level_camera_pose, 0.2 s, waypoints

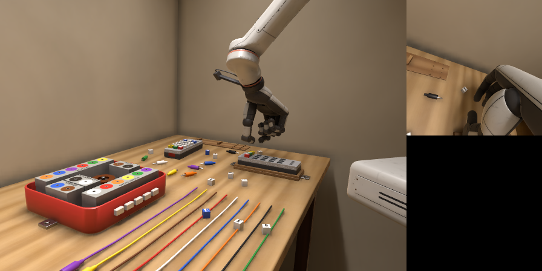R 180 227 937, -7 100 -3, 77 7 63, 12, tips 25 43 154, 25 90 157, 9 62 105, -14 57 94, -30 56 84. Base. Camera 281, 1 21 98, 100 -3 0
R545557484493600497577507563012t500500500i500500500m500500500r500500500l500500500 B500500500

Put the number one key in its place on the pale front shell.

R559557477496600499595504531012t500499501i501500500
